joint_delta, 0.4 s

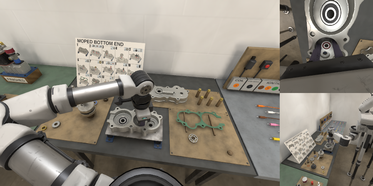R joints -77 101 86 138 79 85 11, 559 42 898, 0 0 -100, 94 33 0, 37. Torso joints 595. Base. Camera 250 10 1389, 70 8 -71, 12 -99 0

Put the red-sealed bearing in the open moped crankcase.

R500507482494480509505501
